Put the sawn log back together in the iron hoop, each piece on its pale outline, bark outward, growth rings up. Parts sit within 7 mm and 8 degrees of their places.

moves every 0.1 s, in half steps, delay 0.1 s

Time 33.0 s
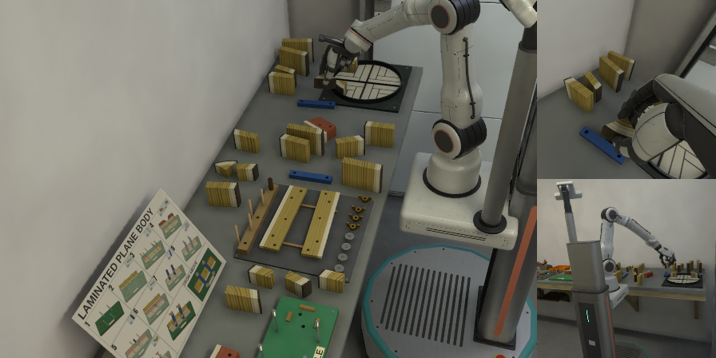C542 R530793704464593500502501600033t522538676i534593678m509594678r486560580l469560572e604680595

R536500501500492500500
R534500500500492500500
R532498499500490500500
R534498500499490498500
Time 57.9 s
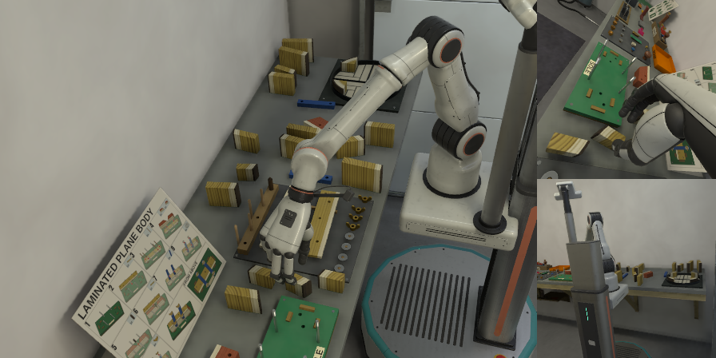C542 R493798493500600501445501416045t521533677i534600678m509600678r486557594l469556584e587684566

R502500503
hold
hold
hold
R502510503t500505500i500495500m500495500
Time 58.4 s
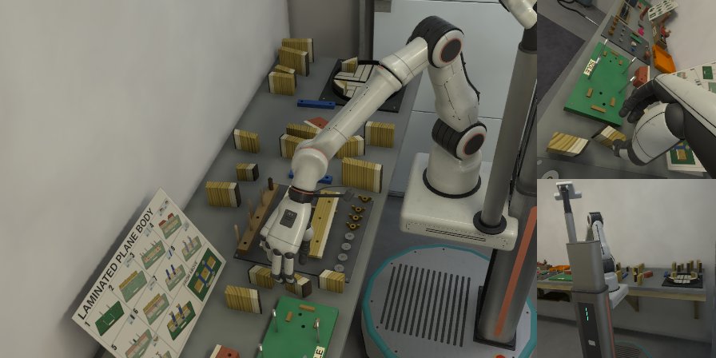C542 R493798493500600501445501416045t521533677i534600678m509600678r486557594l469556584e587684566

R504522505
R504534505t500501500i499500500m500499500
R502536503t501504499i499499500m500498499r500500499l501500499
R502534503t500501500i500499500m500499500r500500501l501500500
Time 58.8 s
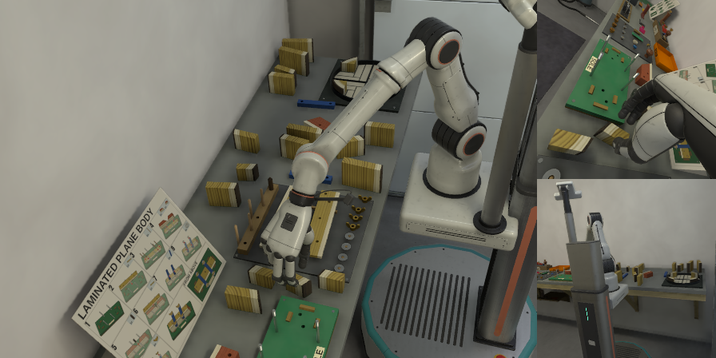C542 R493803493500600501445501416038t521537677i534597678m509596678r486557594l469556584e584685565

R501526502t500503500m500497500r500500499
R501512502t501506499i500496499m500496499r500501496l500501497
Rt500499500i500499500m500501500r500501500l500500501
Rr500500502
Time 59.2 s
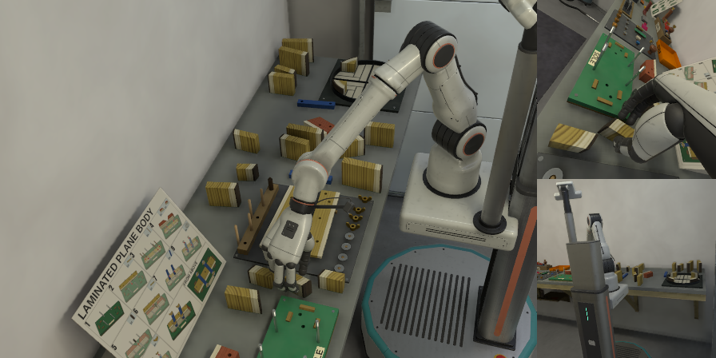C542 R493808493500600501445501416029t522542676i534594677m509592677r486558591l470556582e582685564

Ri500502501l500499502
hold
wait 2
R502496499
hold
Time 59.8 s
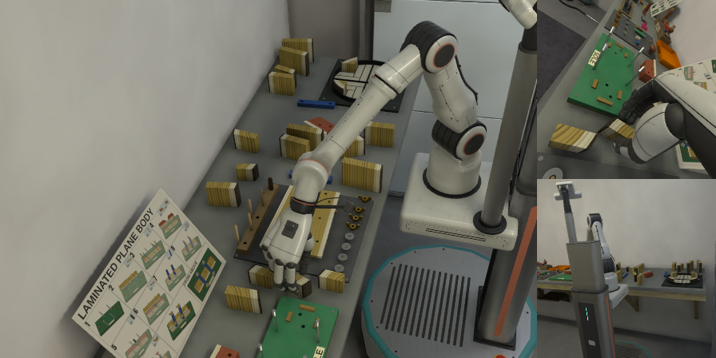C542 R493808493500600501445501416036t521538676i534596678m509595678r486557594l469555585e582685564

R501498502
R502498503499500498500
hold
R501498502t500505500i500493500m500494500
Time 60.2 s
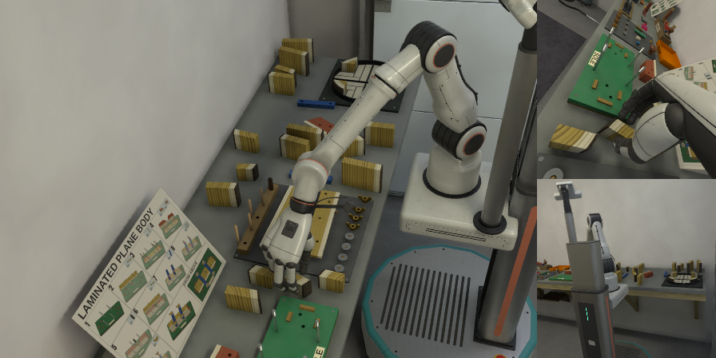C542 R493808493501600501445501416036t521538676i534596678m509595678r486557594l469555585e582685564

Rt500511500i500488500m500489500
Rt500511501i500492500m500489500
Rt500499500m500494499
Rt501503498i499496498m500499498r500500499
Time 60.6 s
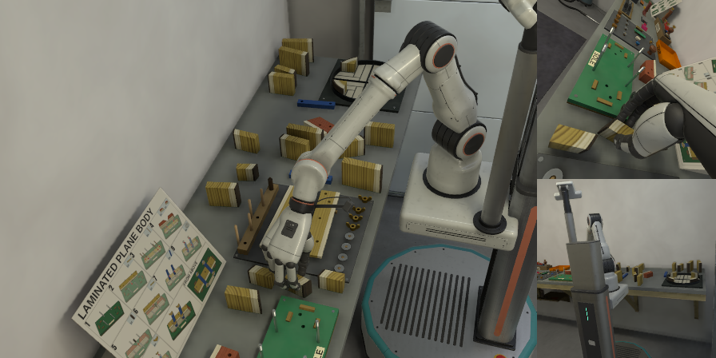C542 R493808493501600501445501416023t521543678i534587679m509587679r486557594l469555585e582685564

Rt501509497i499495498m500497498r500500496l501501497
Rt501515496i499494498m500497498l501501496
Rt501513496m500496498r500500496
R501488502t501513496i499493498m499494498r500500496l501501496
